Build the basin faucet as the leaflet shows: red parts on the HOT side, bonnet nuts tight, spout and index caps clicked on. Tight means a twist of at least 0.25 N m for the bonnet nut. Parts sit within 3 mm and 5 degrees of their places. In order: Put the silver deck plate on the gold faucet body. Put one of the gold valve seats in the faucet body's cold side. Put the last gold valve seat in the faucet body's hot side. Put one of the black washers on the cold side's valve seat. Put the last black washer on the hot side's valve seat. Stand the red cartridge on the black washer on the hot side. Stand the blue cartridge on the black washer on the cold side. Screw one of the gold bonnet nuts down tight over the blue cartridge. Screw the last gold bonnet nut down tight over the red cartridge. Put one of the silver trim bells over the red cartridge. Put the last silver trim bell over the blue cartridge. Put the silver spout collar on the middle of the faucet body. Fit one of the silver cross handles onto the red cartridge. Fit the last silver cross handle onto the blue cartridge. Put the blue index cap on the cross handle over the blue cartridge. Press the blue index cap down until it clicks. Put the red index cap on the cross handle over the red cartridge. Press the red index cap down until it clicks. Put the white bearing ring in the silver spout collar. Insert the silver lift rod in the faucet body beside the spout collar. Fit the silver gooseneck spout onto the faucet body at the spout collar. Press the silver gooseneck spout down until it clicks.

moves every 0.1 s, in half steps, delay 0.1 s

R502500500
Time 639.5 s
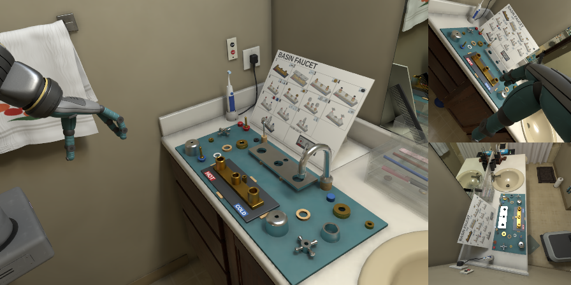C533 R437575373500600500575500566081t513490603i518589604m503590605e345534376

B500498502
B499494508
R502500500 B498488515
B496482524
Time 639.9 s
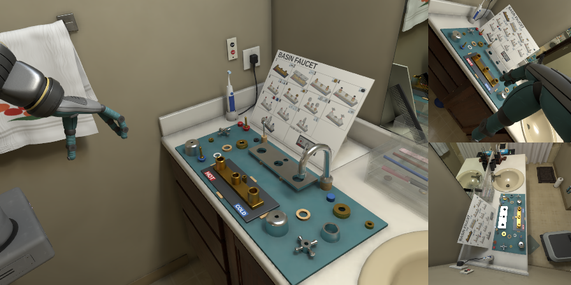C533 R438575373500600500575500567081t513490603i518589604m503590605e346534375

B496476532
B495470539
B494464546
B493459553
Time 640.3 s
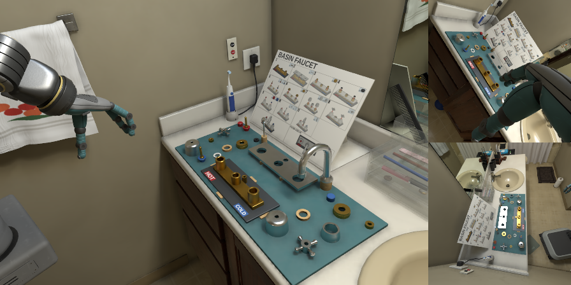C533 R443575374500600500568500573081t513490603i518589604m503590605e350534369

B493454560
B493449566
B493445571
B493442575
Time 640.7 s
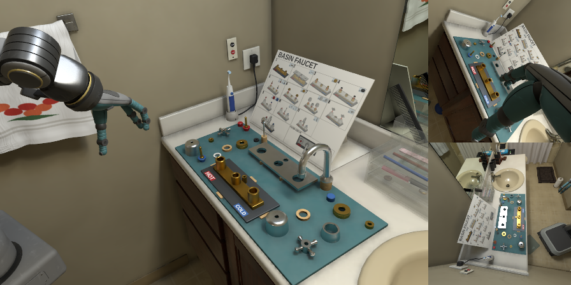C533 R451575377500600500554500584081t513490603i518589604m503590605e360534356

B492439579
B492436583
B492434585
B492433587
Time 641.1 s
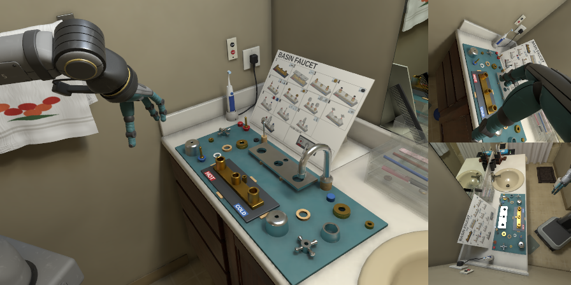C533 R461574383500600500533500594081t513490603i518589604m503590605e377534342

B492432588
B492432588
B492432587
B492433586
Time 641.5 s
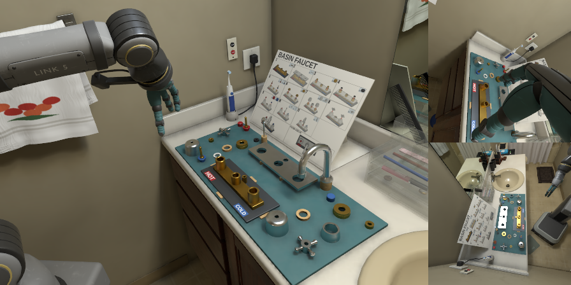C533 R470575392500600500509500600081t513490603i518589604m503590605e399534332

B492435585
B492437582
B492440578
B493443573
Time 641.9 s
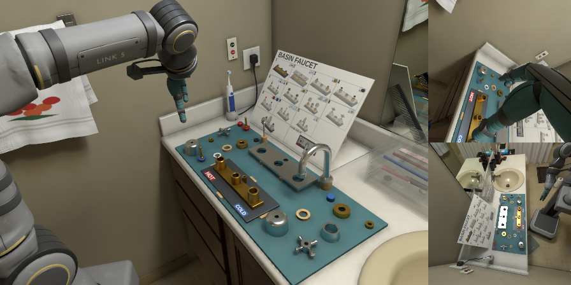C533 R476575403500600500484500599081t513490603i518589604m503590605e422534327

B493447569
B493451564
B493456558
B494461551
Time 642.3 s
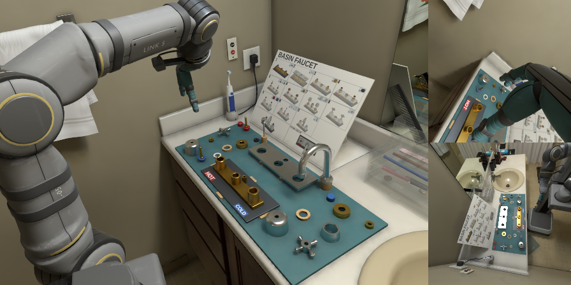C533 R479575413500600500466500594081t513490603i518589604m503590605e441534328

B495466544
B496472536
B496478529
B497484521
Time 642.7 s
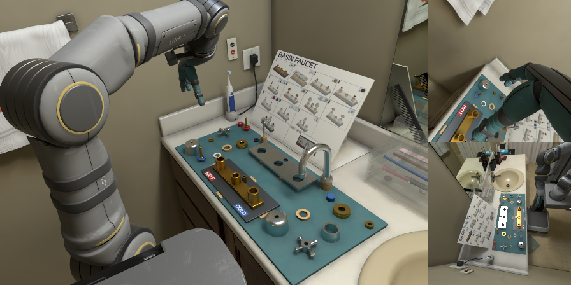C533 R481575419500600500455500589081t513490603i518589604m503590605e454534330

B498490513
hold
hold
hold
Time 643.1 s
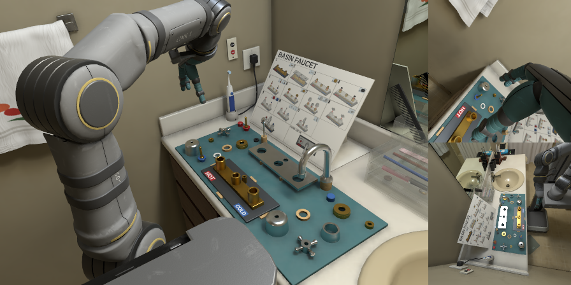C533 R480575421500600500452500588081t513490603i518589604m503590605e458534331

hold
hold
R500502502
R500510502e500510500
R500526502e500526500
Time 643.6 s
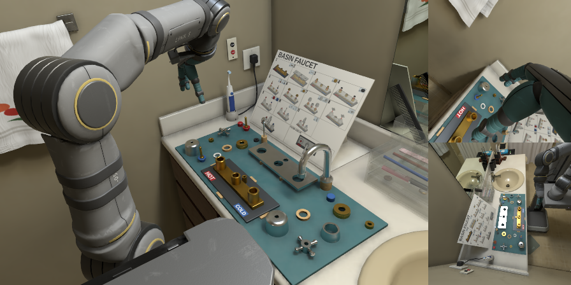C533 R480575420500600500452500588081t513490603i518589604m503590605e457534331

R500546502e500542500
R498562502e500552498
R498566500e500556498
R498562500e500558498
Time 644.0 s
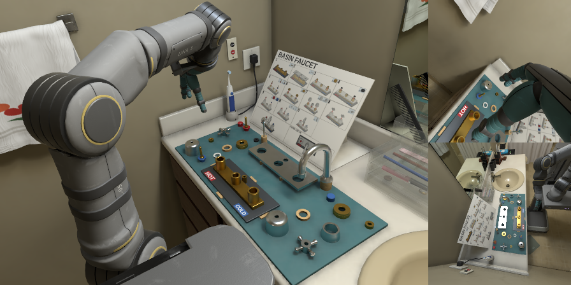C533 R480582420500600500452500588081t513490603i518589604m503590605e457539331

R500560500e500558500
R500556502e500558500
R500556502e500558500
R500550502e500558502
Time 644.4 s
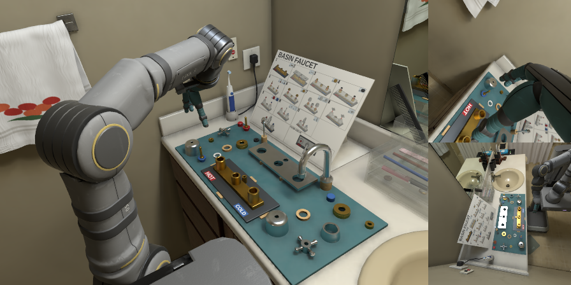C533 R480591420500600500452500588081t513490603i518589604m503590605e457548331

R500536502e500550502
hold
hold
hold
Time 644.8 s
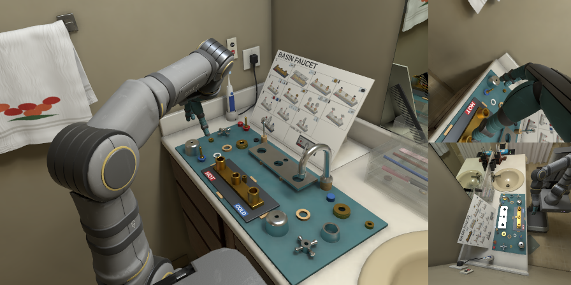C533 R480596420500600500452500588081t513490603i518589604m503590605e457556331

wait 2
E490503
E466510
E438518
E422522
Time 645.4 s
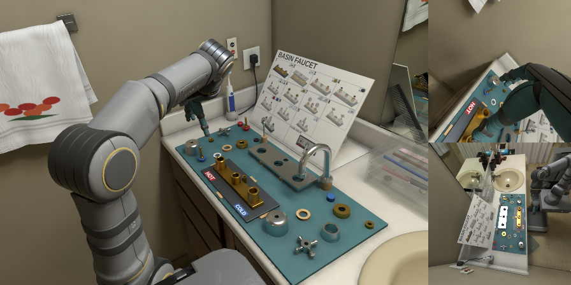C533 R480597420500600500452500588081t513490603i518589604m503590605e457556331

E429520
hold
hold
hold
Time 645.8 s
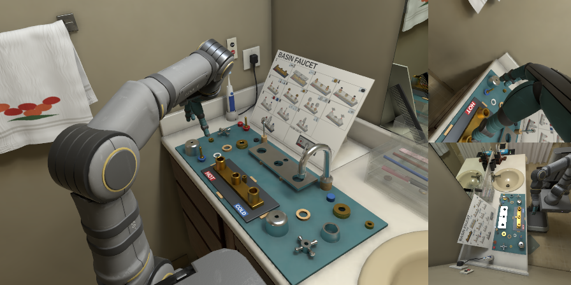C533 R480597420500600500452500588081t513490603i518589604m503590605e457556331

hold
hold
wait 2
R512496493492510481500
R524492485485520463500
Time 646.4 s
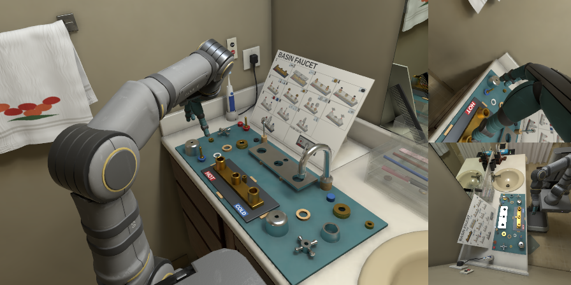C533 R480597420500600500452500588081t513490603i518589604m503590605e457556331

R533488480477530444500
R537488480474536434500
R538488482474540430500
R540488481475540427500
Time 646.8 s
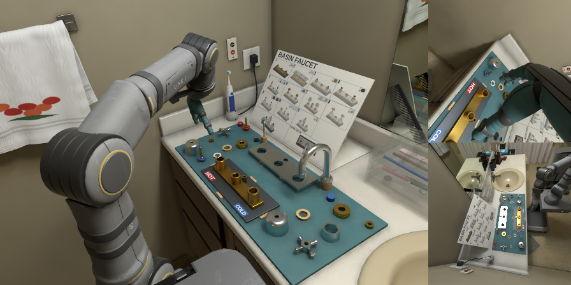C533 R485595417522597489465519592081t513490603i518589604m503590605e456556329

R540486481477538431500
R538486482479532439500
R529488487485522456500
hold
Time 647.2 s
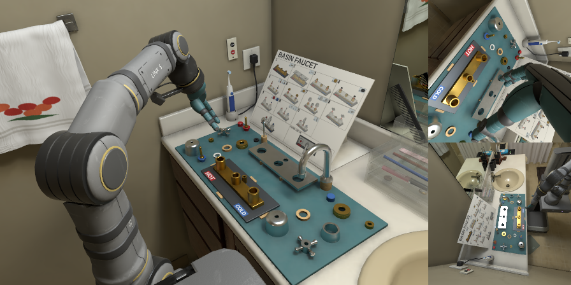C533 R492593413550581470494538592081t513490603i518589604m503590605e454556329

R508496498
R503500501498502496500
hold
hold
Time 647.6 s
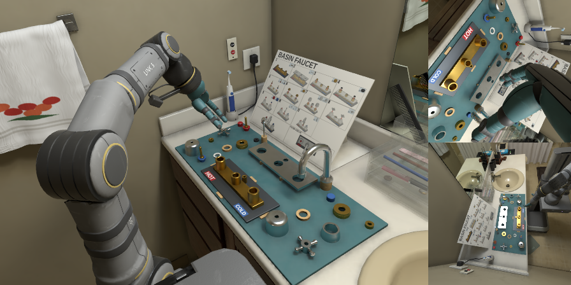C533 R494592412557574464504541591081t513490603i518589604m503590605e454556330

R517522516506510503500
R537544530513520507500
R558568546521534509500
R570582555527544513500
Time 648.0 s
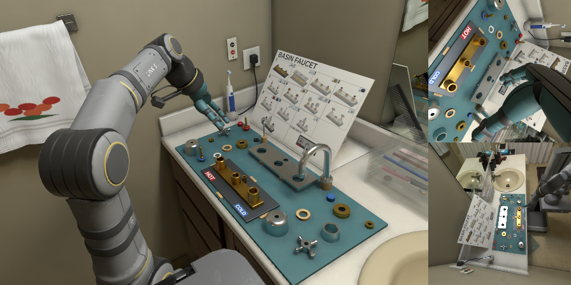C533 R497596415553576463508538592081t513490603i518589604m503590605e456556333

R577588559534552513500
R579590560538558516500
R578588558541562517500
R580588557542564519500
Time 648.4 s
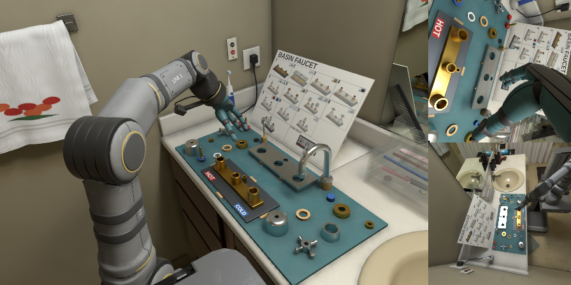C533 R507607422540584464528526592081t513490603i518589604m503590605e459557340

R577586556542564519500
R577588556543564518500
R577588556542562516500
R577590556541562517500
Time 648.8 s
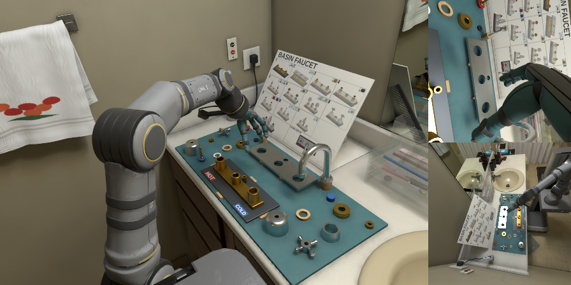C533 R518621431520594473556512582081t513490603i518589604m503590605e464560350

R577590556538558516500
R577590556537556514500
R570584551532546513500
R560572545525538509500
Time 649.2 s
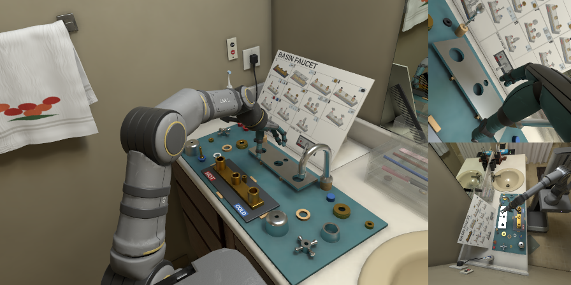C533 R529635440505599489578503562081t513490603i518589604m503590605e470566361

R539548531516524505500
R521526518
hold
hold
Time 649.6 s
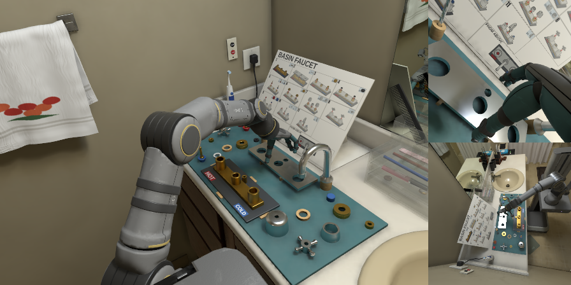C533 R537644446500600499588501548081t513490603i518589604m503590605e474573369

hold
R500500500
R500502500
R497516504
R497532506
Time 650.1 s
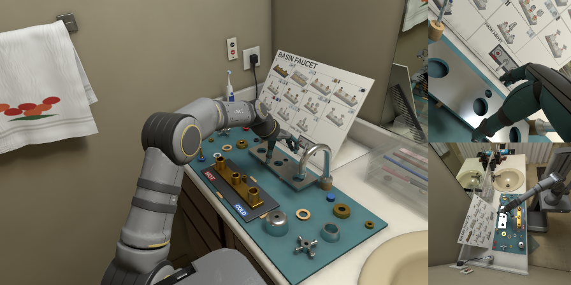C533 R537645446500600500588500548081t513490603i518589604m503590605e474573369

R497542506
R497544504
R498532501
hold
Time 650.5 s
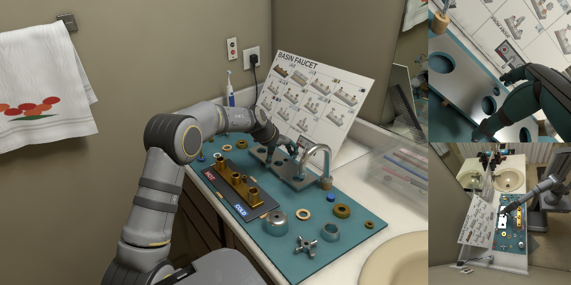C533 R537651447500600500588500548081t513490603i518589604m503590605e475575371

hold
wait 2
Rt500502501i500498501m500497500
Rt500505501i500495501m500495500
Rm500495500
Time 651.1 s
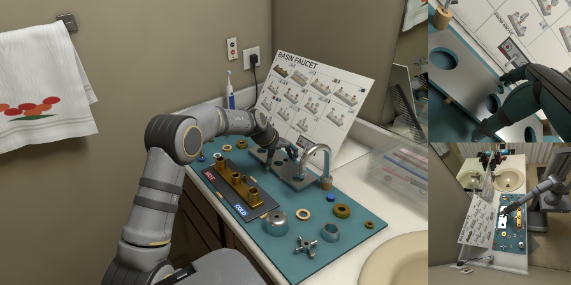C533 R537652447500600500588500548081t513491604i518588605m503588605e475575372

Rt500506500i500495500m500495500
Rt500506500i500495500m500495500
Rt500505500i500495500m500495500
Rt500500501i500499500m500495500
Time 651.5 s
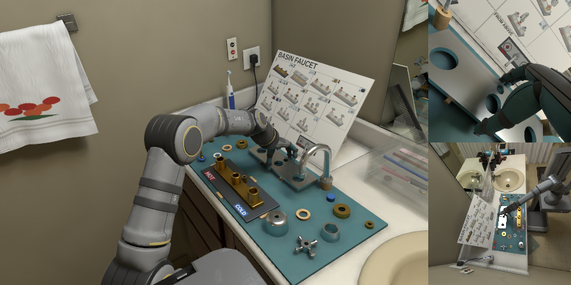C533 R537652447500600500588500548073t513497604i518582605m503582605e475575372

Rt500506501i500497501m500499500
Rt500516501i500492501m500497500
Rt501524500i500487501m500495500
R498496501t501524500i500485501m500493500
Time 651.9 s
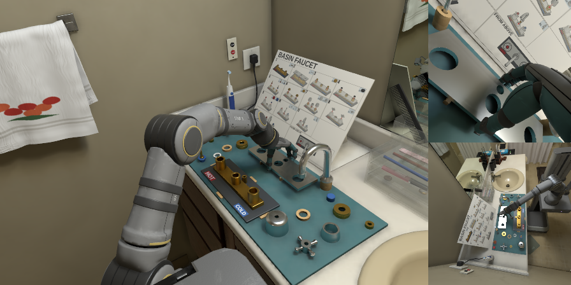C533 R537652447500600500588500548070t513499605i518580605m503581605e475575372

R492474498m500492500e500486484
R479450491i499485501
R449432473
R419428455
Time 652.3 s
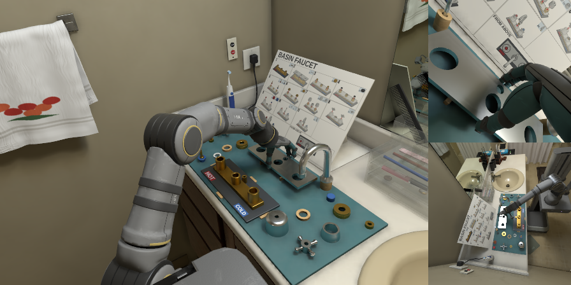C533 R536650447500600500588500548069t513499605i518580605m503581605e475574370

R391440440
R379454431
R375468426
R377478427
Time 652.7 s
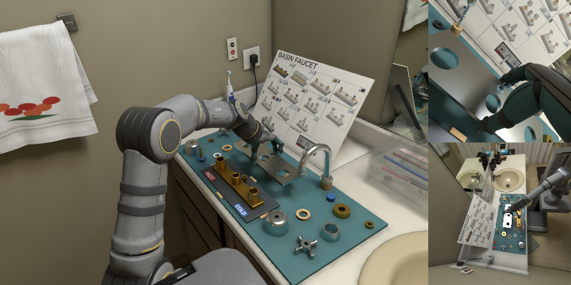C533 R520640438500600500588500548069t513499605i518580605m503581605e464562356

R397496439
R424512454
R455516474
hold
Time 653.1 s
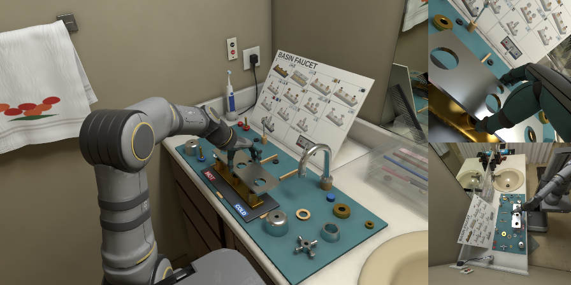C533 R506639429500600500588500548069t513499605i517580605m503581605e459559347

hold
hold
hold
hold
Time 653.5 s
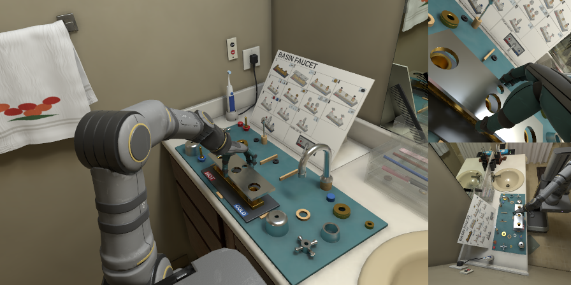C533 R503640428500600500588500548069t513499605i517580605m503581605e459558346

R498500501
R496500502501498502500
R493502504t500522499
R495502503
R496504502
R498508501
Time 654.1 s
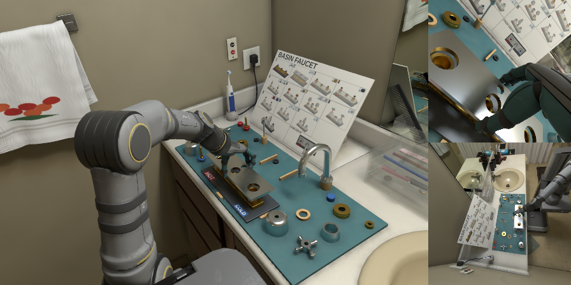C533 R502641428499600500587501549069t513499605i517580605m503581605e459558346

R498510501
R498512501
R500514500
R500514500
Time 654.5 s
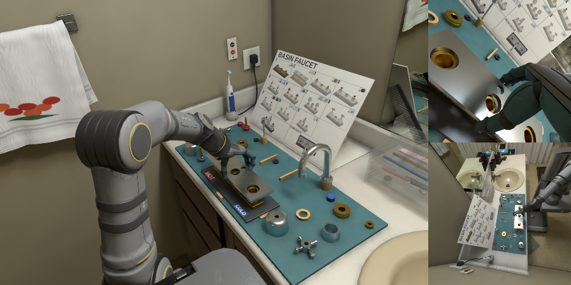C533 R502642428499600500587501549069t513500604i517580605m503581605e459559347

R500516500
R500514500
R500516500
R500514500
